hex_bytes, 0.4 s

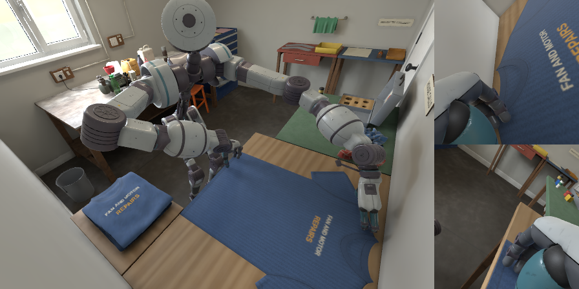R 18 768 802, 1 100 1, 58 -2 81, 64, tips 21 16 153, 30 100 155, 6 100 154. L 519 772 438, 22 97 -12, 31 5 95, 64, tips 21 -16 153, 30 -100 155, 6 -101 155. Base. Camera 797, -5 63 77, 100 8 0

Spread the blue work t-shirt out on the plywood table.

803801835800800800759800800800800800800800800800801809822800800800760800800800800800800800800800800800800
